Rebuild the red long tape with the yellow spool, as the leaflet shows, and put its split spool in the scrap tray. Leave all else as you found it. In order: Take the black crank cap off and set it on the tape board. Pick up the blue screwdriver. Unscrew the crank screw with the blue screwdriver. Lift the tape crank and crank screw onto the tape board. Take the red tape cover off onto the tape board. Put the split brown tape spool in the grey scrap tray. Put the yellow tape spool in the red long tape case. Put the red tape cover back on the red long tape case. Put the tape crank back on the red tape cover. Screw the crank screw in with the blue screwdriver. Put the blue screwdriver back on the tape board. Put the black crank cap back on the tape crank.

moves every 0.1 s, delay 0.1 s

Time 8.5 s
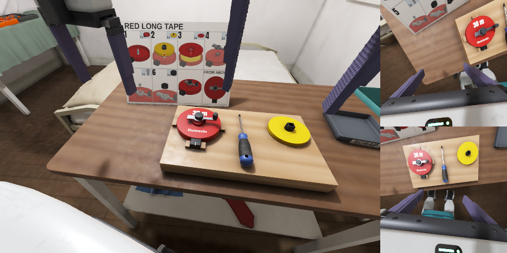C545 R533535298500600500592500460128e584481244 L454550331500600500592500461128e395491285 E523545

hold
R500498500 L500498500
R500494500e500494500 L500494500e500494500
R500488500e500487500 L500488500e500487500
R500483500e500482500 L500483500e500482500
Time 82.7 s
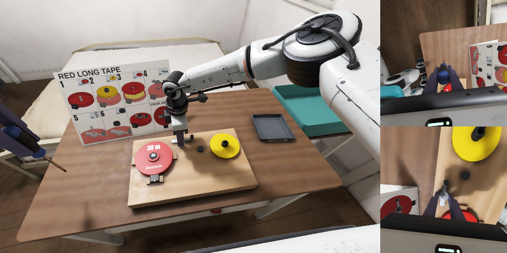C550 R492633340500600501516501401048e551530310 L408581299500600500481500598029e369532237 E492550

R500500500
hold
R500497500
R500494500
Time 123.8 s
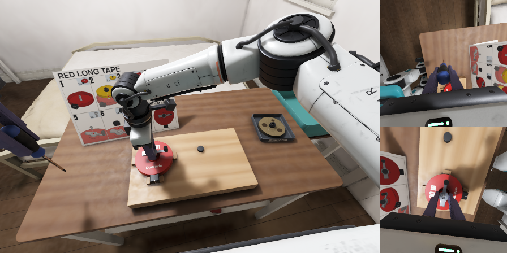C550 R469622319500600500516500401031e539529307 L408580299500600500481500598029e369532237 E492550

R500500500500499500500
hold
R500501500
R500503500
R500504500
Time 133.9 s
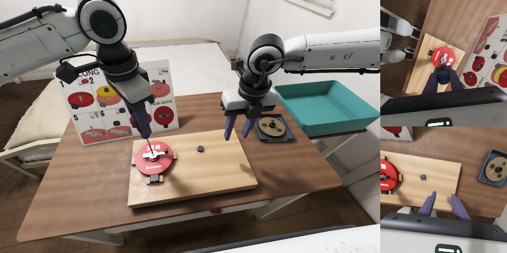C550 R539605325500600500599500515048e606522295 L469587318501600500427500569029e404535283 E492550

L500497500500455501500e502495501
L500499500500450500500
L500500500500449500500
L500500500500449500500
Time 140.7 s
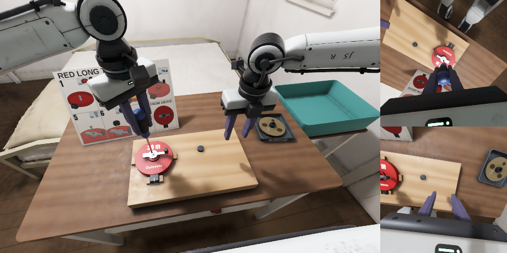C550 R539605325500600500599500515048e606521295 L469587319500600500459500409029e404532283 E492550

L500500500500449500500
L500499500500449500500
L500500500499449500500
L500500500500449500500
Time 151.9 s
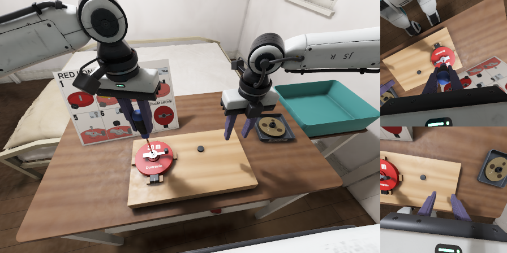C550 R539605325500600500599500515048e606522295 L469588319500600500401500484029e404532283 E492550

L500500500500449500500e499497499
L500499500500449500500
L500499500500449500500
L500500499500449500500
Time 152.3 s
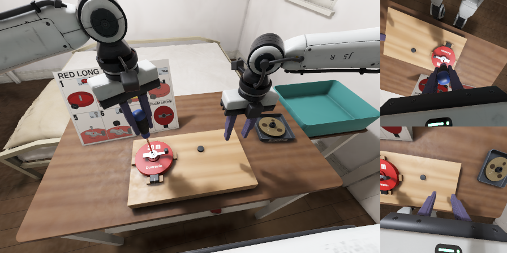C550 R539605325500600500599500515048e606521295 L469587319500600500434500425029e404531283 E492550

L500500499500449500500e499496499
L500500500499449500500
L500500500499449500500
L500500500500449500500e499496499
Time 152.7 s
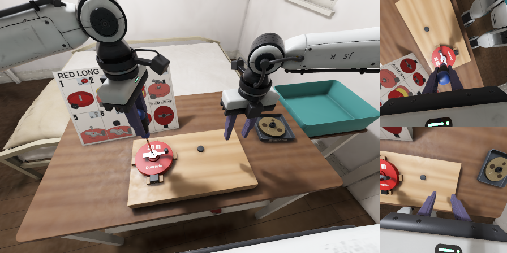C550 R539605325500600500599500515048e606521295 L469587319500600499507499400029e404530283 E492550

L500500500500449500500
L500500500500449500500
L500500500500449500500e499496499
L500500500500449500500
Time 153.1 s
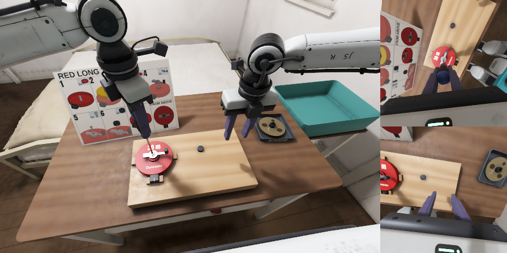C550 R539605325500600500599500515048e606521295 L469588318500600500582500443029e404528283 E492550

L500499500500449500500
L500500500500449500500e500495499
L500500500500449500500
L500499500500449499500
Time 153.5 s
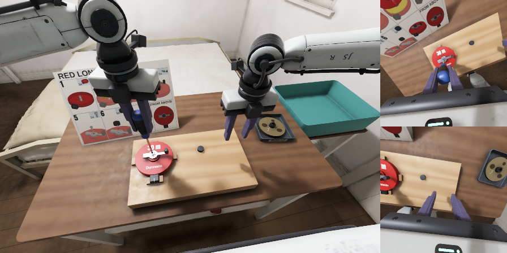C550 R539605325500600500599500515048e606521295 L469588318500600500600500508029e404526282 E492550

L500499500500449499500
L500500500500452500500e500494499
L500502500500471500500
L501504500500490500500
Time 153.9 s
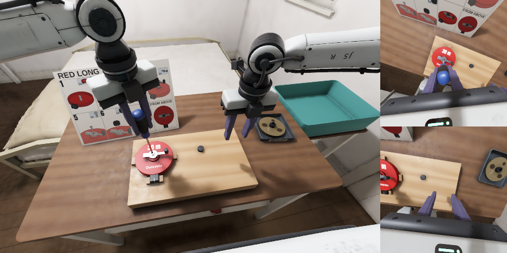C550 R539605325500600500599500515048e606521295 L469588319500600500569500572029e403525282 E492550

L500506500
L500505500500504500500
L500506500500523500500
L500506500500543500500
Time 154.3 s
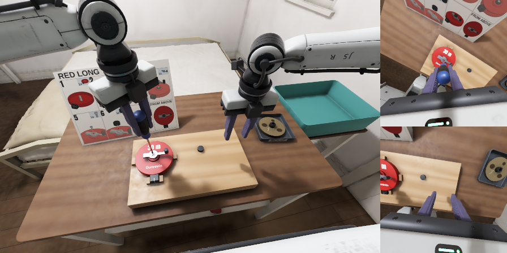C550 R539605325500600500599500515048e606522295 L469588319500600500572500570029e403526282 E492550

L499506500500552500500
L499506500500554500500e499505500
L499506500500555500500e501503501
L500506500500555500500e502505502
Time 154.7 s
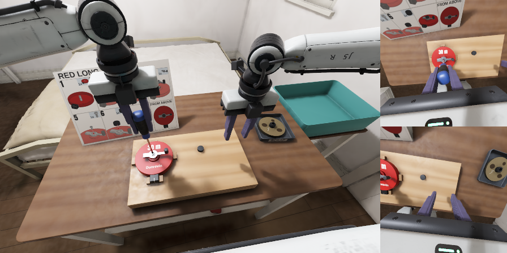C550 R539605325500600500599500515048e606521295 L469588319501600500600499501029e403527282 E492550

L500506500500555500500e502506502
L500506500500555500500e500507501
L499506500500555500500e499506500
L499506500500555500500e501504501
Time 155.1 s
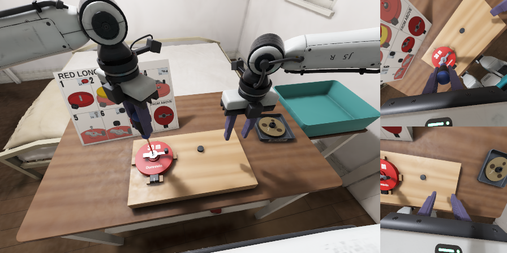C550 R539605325500600500599500515048e606522295 L469589319500600500570500428029e403529283 E492550

L499506500500555500500
L500506499500555501500
L500506499500554501500
L499506500500554500500
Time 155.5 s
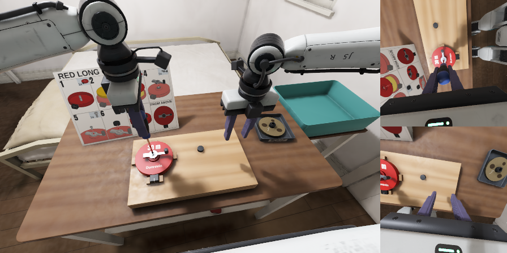C550 R539605325500600500599500515048e606522295 L469589319500600500486500401029e404530283 E492550

L499506500500555500500e498503499
L499506500500555500500e500501500
L499506500500555501500
L499506500500555501500
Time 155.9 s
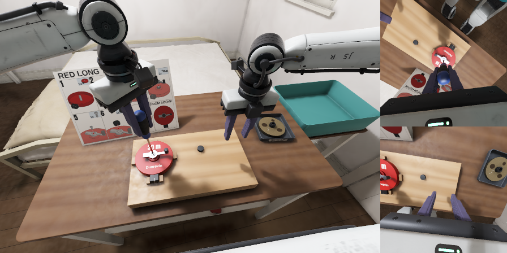C550 R539605325500600500599500515048e606521295 L469588319500600500418500442029e404531283 E492550

L499506500500555500500
L499506500500555500500e498504499
L499506500500555500500e498502499
L499506500500555501500e499505500
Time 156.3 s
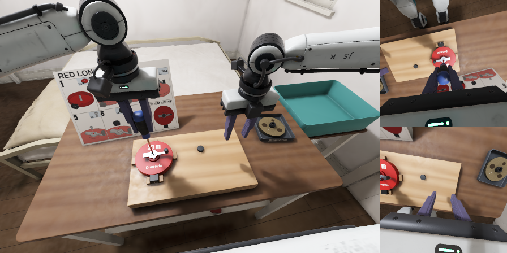C550 R539604325500600500599500515048e606521295 L469588319500600500402500520029e403532283 E492550

L499506500500555501500e501505501
L499506500500551500500e498504499
L499506500500532500500
R500500501
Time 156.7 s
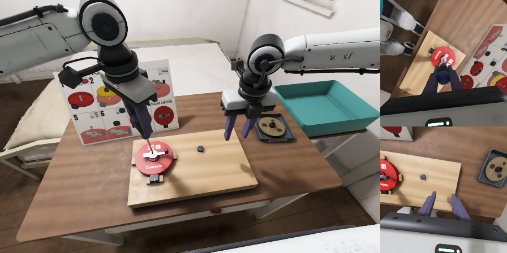C550 R539605325500600500599500515048e606522295 L469589319501600500433500574029e403533283 E492550

hold
hold
L499502500500496500500
L499498500500486500500
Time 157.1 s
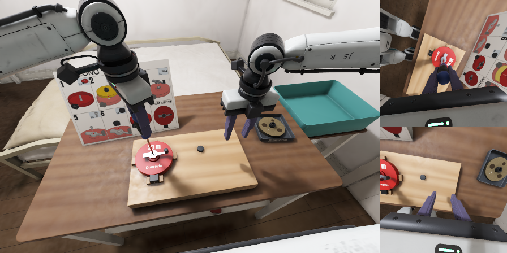C550 R539605325500600500599500515048e606522295 L469589319501600500433500574029e403533283 E492550

L499498500500470501500
L500498500500456501500
L500499500500450501500e501494500
L500499500500449500500
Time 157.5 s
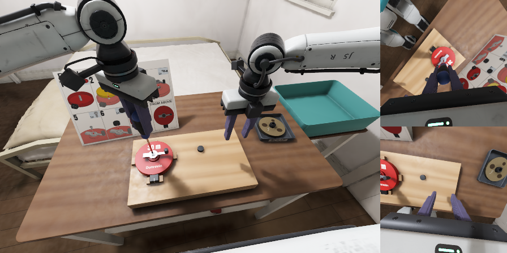C550 R539605325500600500599500515048e606522295 L469588319500600500406500533029e404531283 E492550

L500500500500449500500
L500500500500449500500
L500500500500449500500e500497500
L500500500500449500500
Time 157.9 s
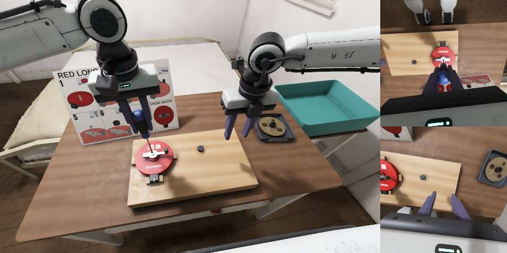C550 R539604325500600500599500515048e607521295 L469588319500600500410500456029e404530283 E492550

L500500500500449500500
L500500500500449500500e501496500
L500500500499449500500
L500500500499449500500
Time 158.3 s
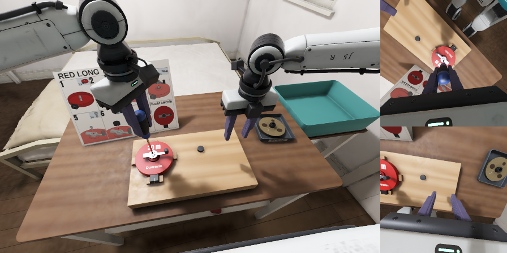C550 R539605325500600500599500515048e606521295 L469588319500600500478500403029e404529283 E492550

L500500500500449500500e499496499
L500500499500449500500
L500499499500449500500
L500500500500449500500e500494499
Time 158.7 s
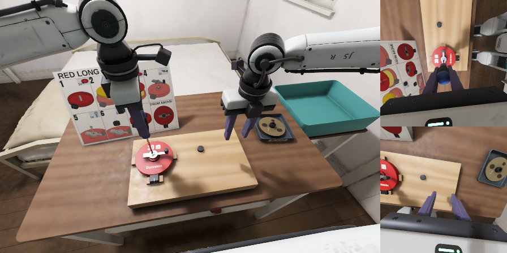C550 R539605325500600500599500515048e606522295 L469588318500600500553500415029e404528283 E492550

L500500500500449500500
L500499500500449500500
L500500500500449500500
L500500500500449500500
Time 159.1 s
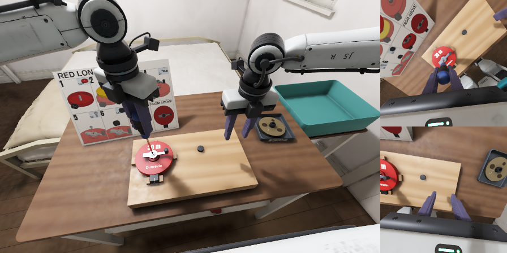C550 R539605325500600500599500515048e606521295 L469588318500600500595500469029e404526282 E492550

L500500500500449500500e500494499
L500500500500449499500
L500499500500449499500
L500500500500452500500
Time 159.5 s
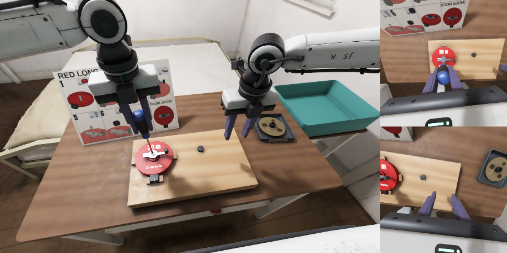C550 R539605325500600500599500515048e606521295 L469588318501600500589499546029e403524282 E492550

L500502500500471500500e501496500
L500504500500491500500
L500505500
L500506500500503500500
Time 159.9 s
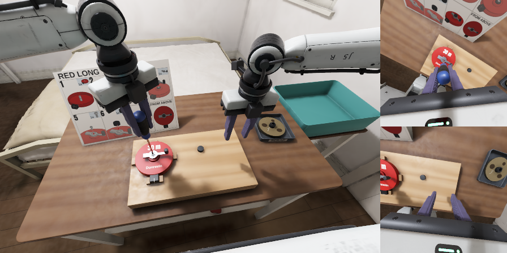C550 R539605325500600500599500515048e606522295 L469589319501600500567499574029e403524282 E492550

L500506500500520500500
L499506500499538500500
L499507500499546500500
L499507500500546500500e501504501
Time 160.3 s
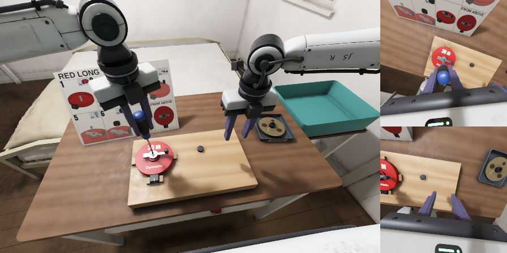C550 R539605325500600500599500515048e606522295 L469589319501600500589500545029e403526282 E492550

L500506500500538500500
L500506500500530500500
L500506500500526500500
L500506499500524500500
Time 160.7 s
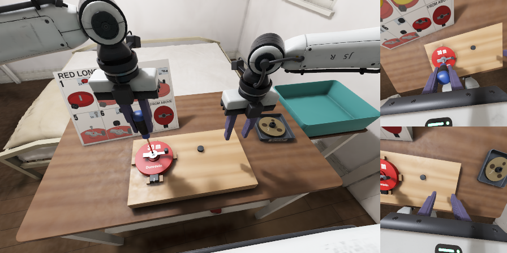C550 R539605325500600500599500515048e606521295 L469588319501600500600499496030e403526282 E492550

L499506499500517501500
hold
L499506499499507500492
hold
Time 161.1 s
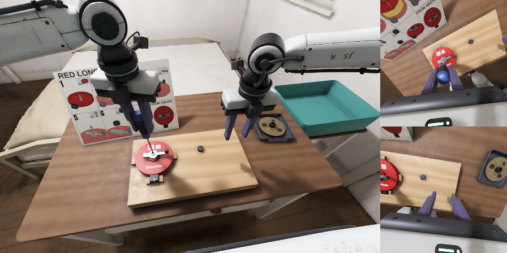C550 R539605325500600500599500515048e606521295 L469589319501600500598499483031e403526282 E492550

hold
hold
hold
hold
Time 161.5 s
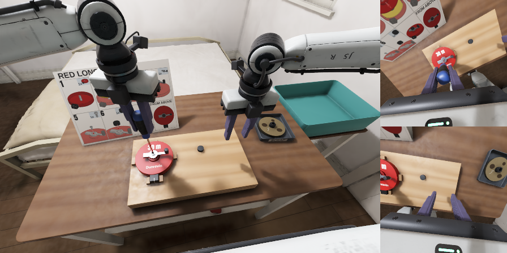C550 R539605325500600500599500515048e606521295 L469589319501600500598499481031e403527282 E492550

R498499500499501501500 L500505498499501501500
R496499500499504502500 L500505498499497501500
R492498499498508503500 L499503499499497501500
R488496498498512505500 L499501499499497501500
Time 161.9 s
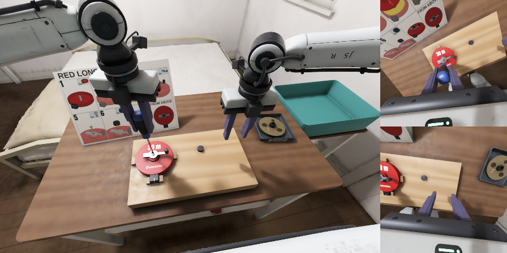C550 R537604324497600498600503509048e606522295 L469589319501600500599499487031e403526282 E492550

R485495498497514506500 L499496499499497500500
R484495498497515507500 L499490499
R483495498497516507500 L500484500500501499500
R483495497497516508500 L502484501500502498500
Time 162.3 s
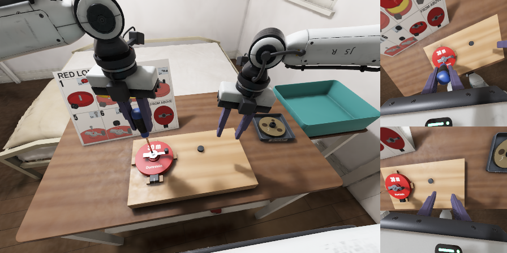C550 R530602324487599496598513485048e607522295 L469585319502600500599498489031e403525282 E492550

R484495498497516508500 L501487504500504495500
R484495498497516507500e502498498 L502492506501506491500
R483494499497516507500 L503498507501508487500e483508490
R483494499497516507500 L503503507501509486500
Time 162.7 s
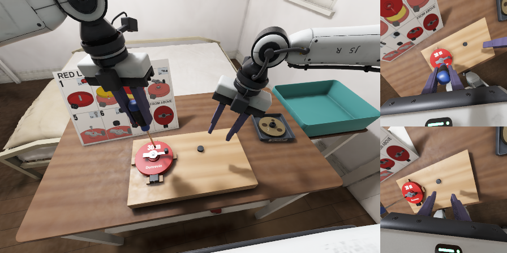C550 R523599323475597497589522461048e608522294 L470581321515599500597486480031e399526279 E492550

R484495499496516507500 L503504508501509486500
R484495499496516508500 L503505508502509486500
R484494499497516508500 L503504508502509485500
R484494499497516507500 L504504507501509485500
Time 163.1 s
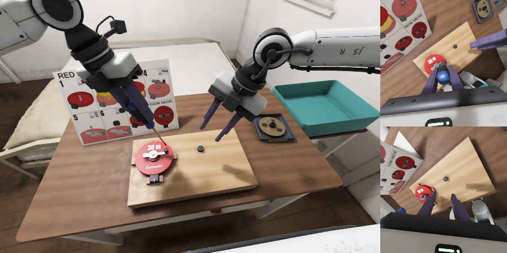C550 R516597322463593499573529438048e609523294 L471583324536593498588466466031e393534275 E492550

R484494499497516507500 L503506507501509486500
R484494499497516507500 L503509507502510486500
R484494500497516507500 L503513506502509485500
R484494500497516508500 L503517504501509486500
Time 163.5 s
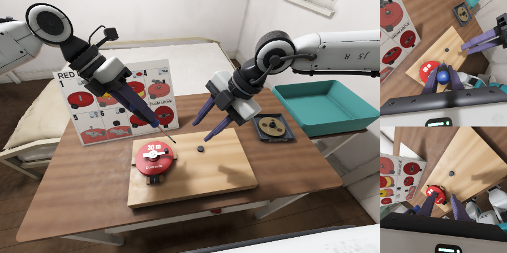C550 R508594322454589505552532421048e609523293 L473587327556583493572448453031e390544273 E492550

R484494500497516508500e500496499 L502517503501509487500
R485494500497516507500 L502516502501507489500
R485494500497516507500 L501512501501505493500
R485494500497516507500 L501507501501503496500
